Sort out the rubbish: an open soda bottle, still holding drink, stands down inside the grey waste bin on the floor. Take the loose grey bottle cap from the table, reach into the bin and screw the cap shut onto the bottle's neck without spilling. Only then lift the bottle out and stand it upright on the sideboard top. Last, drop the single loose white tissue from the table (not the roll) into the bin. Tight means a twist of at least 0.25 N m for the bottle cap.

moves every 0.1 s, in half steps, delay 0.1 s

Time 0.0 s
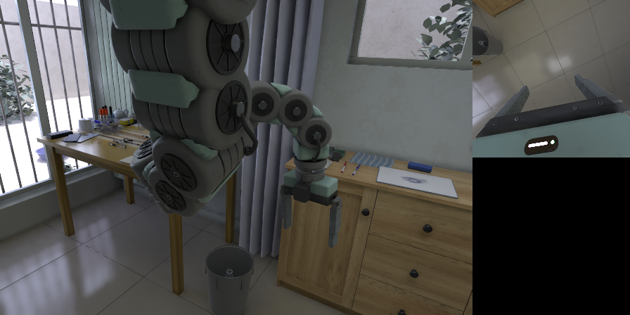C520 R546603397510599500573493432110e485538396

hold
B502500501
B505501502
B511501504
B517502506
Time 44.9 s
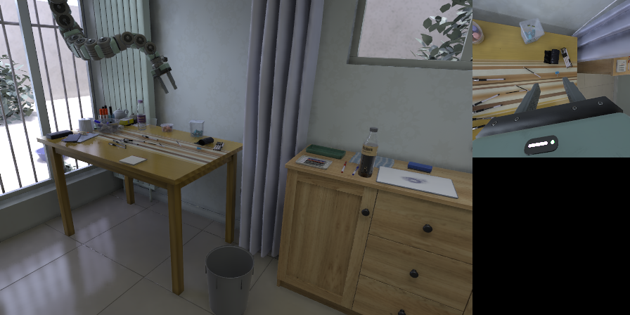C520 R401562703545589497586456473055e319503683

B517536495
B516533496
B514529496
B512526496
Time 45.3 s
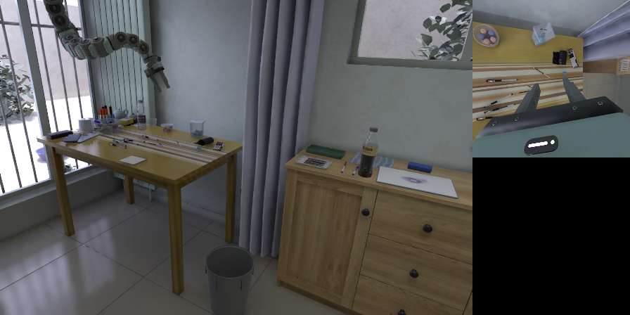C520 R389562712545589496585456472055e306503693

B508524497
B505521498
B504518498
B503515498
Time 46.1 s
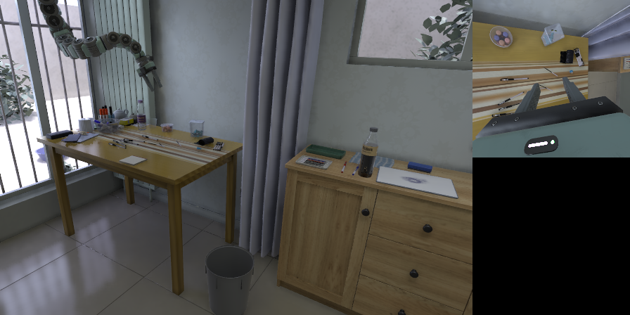C520 R376562718545589496585456470055e292503702

hold
hold
hold
R489510517504502500500e494516502
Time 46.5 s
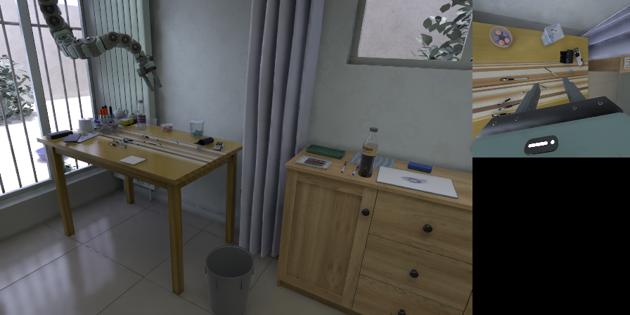C520 R376562718545589496585456470055e292503702

R479520536508506499500e487534509
R462528557512510499500
R452530578514512501500
R441534589516514501500
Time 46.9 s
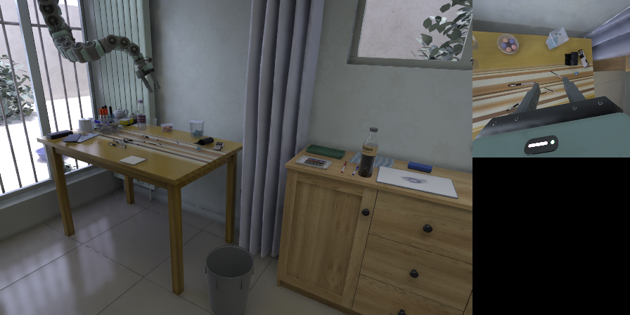C520 R372565725546589498583457465055e289508703

R441528595518514501500
R437528595518512503500
R441520599516512501500
R439520599516512501500
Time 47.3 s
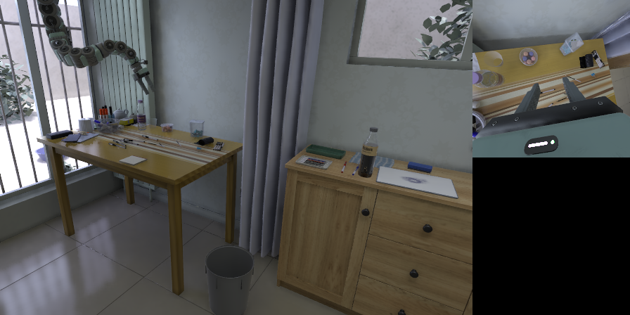C520 R360571744545589504579462452055e282516709

R437520597516512503500e460550559
R439520595516512503500e452558578
R439518599516512503500e443560593
R439522597516512503500e433554599
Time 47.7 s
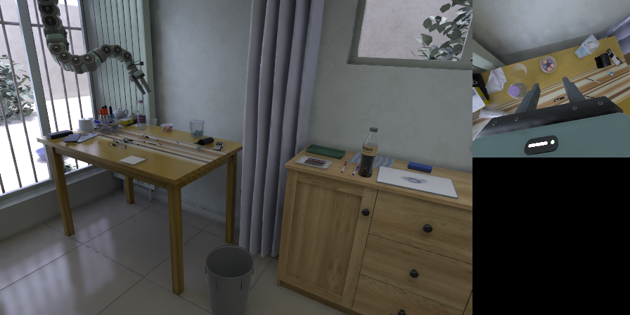C520 R345576767545588511574470440055e274526722

R437526595516512503500e427548602
R439526595516512503500e421538602
R441532593516514503500e417530601
R443540591518514503500e411520597
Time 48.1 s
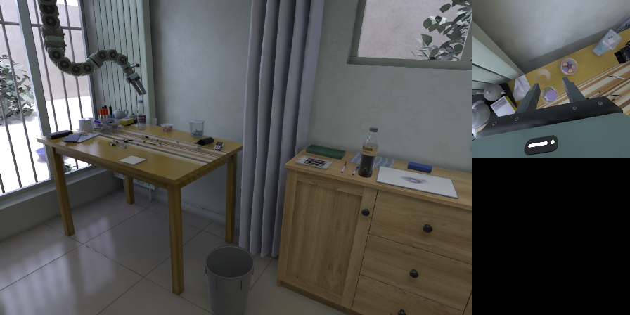C520 R332581787545588518568480430055e259536743

R443548589518516505500e407512593
R448560580520516504500e408504587
R455570574520516502500e416496579
R464580557516514503500e435490567
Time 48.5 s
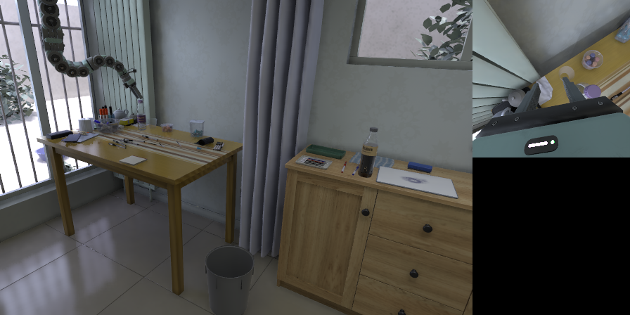C520 R322591803544587524561491422055e241539763

R475588542514510501500e458490553
R490598521e485500537
R499600508504502500500e506508522
R506582498e519514511
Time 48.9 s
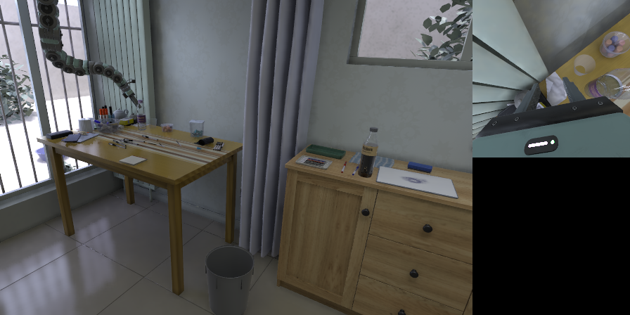C520 R316612813544585529555500417055e231538775

R507558491e516512503
R505532490e510508497
hold
hold
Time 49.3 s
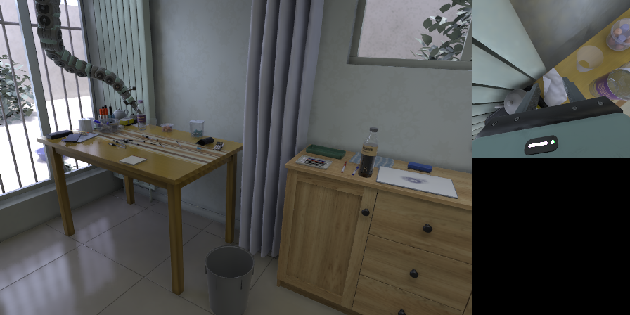C520 R316623813544585529555500417055e234540777

hold
hold
hold
R504516500e508502503
R506536502e518508503
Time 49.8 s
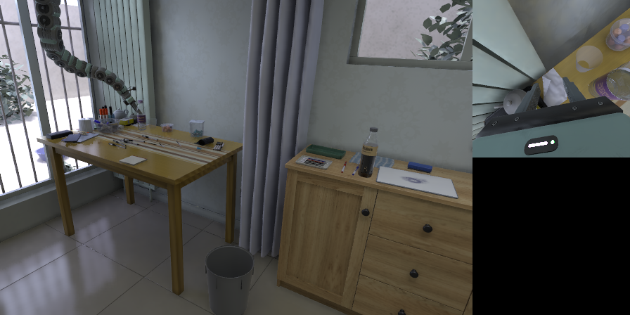C520 R317623812544585529555500417055e234540777

R508556503e528520494
R508568503e537526487
R506568502e539524487
R502560502e537520483
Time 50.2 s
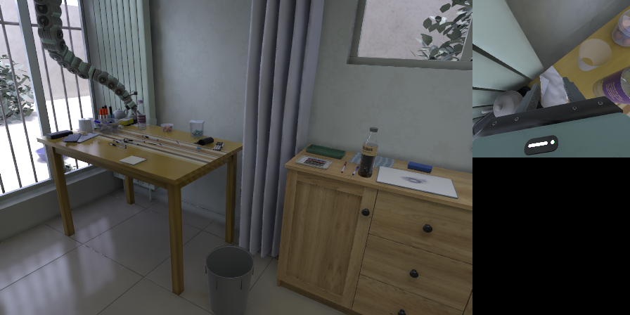C520 R319633813544585529555500416055e240543776

R500542502
R502526498
R498516500
R498512498
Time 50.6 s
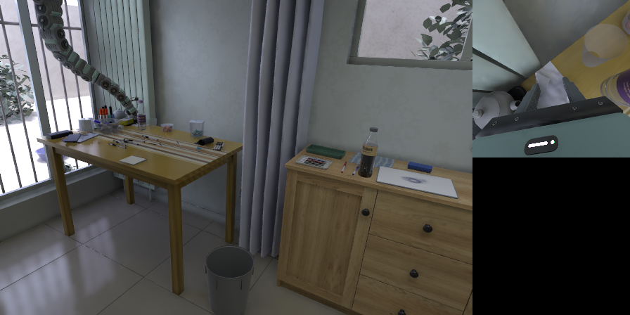C520 R319642814544585529555500416055e246546773

R498508500
R498506500500500500497
R496506500500500500490
R496506498500500500490
